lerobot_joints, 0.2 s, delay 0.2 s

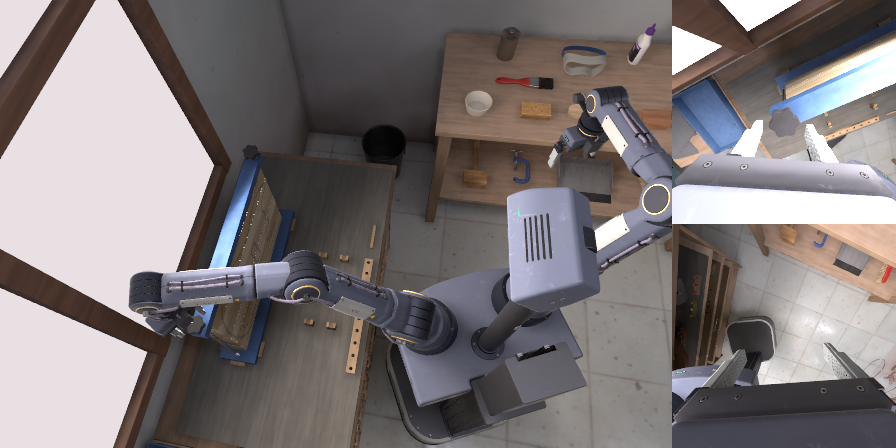R joints 9 -1 -4 98 -20 79 -10, 355 -371 400, 0 0 -100, 0 -100 0, 110. L joints 56 26 -41 35 18 103 -49, 180 725 451, 0 0 -100, 56 -83 0, 60. Torso joints 594. Base. Camera -218 361 1517, 46 -4 -89, -26 -96 -9
{"right_j1.pos": 9.2, "right_j2.pos": -1.2, "right_j3.pos": -4.4, "right_j4.pos": 98.0, "right_j5.pos": -19.9, "right_j6.pos": 79.1, "right_j7.pos": -10.4, "right_grip.pos": 100, "left_j1.pos": 55.7, "left_j2.pos": 26.5, "left_j3.pos": -41.2, "left_j4.pos": 35.3, "left_j5.pos": 17.8, "left_j6.pos": 102.6, "left_j7.pos": -49.5, "left_grip.pos": 55, "t1.pos": 594.2, "forward.pos": 0.0, "left.pos": 0.0, "turn_left.pos": 0.0}

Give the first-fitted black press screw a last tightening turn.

{"right_j1.pos": 9.2, "right_j2.pos": -1.2, "right_j3.pos": -4.3, "right_j4.pos": 98.0, "right_j5.pos": -19.9, "right_j6.pos": 79.1, "right_j7.pos": -10.4, "right_grip.pos": 100, "left_j1.pos": 56.4, "left_j2.pos": 26.7, "left_j3.pos": -41.0, "left_j4.pos": 33.5, "left_j5.pos": 18.2, "left_j6.pos": 104.2, "left_j7.pos": -49.4, "left_grip.pos": 55, "t1.pos": 594.1, "forward.pos": -0.1, "left.pos": 0.0, "turn_left.pos": 0.0}
